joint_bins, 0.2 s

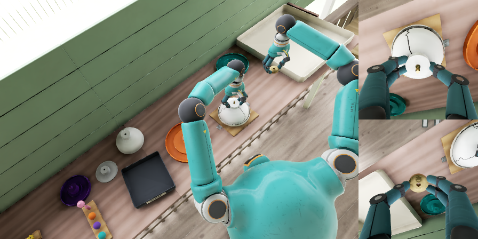R joints 121 60 -83 68 111 -105 -54, 537 -241 1188, 1 0 -100, 0 100 0, 33, tips 0 -25 145, 12 25 147, -12 24 146. L joints 140 30 -115 76 -39 73 150, 473 -21 1097, -1 0 -100, -8 100 0, 40, tips 0 28 145, 12 -29 146, -12 -28 146. Torso joints 471. Base. Camera -166 259 2051, 56 0 -83, -24 -96 -16

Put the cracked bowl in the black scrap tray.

128 128 128 128 128 128 128 36 128 128 128 128 128 128 128 128 128 128 128 128 128 128 128 128 48 128 126 127 128 131 127 128 130 127 128 128 128 128
